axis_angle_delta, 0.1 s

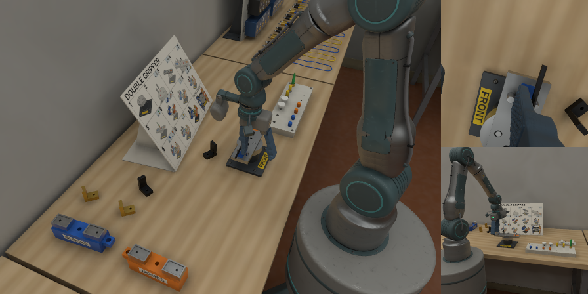R 397 -37 971, 0 0 -100, 98 22 0, 72. Base. Camera 10 661 1695, 42 -61 -67, -81 -59 3

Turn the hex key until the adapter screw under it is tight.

position: 0.2 0.1 0.1; rotation: 0.65 -0.72 0.23 0.5
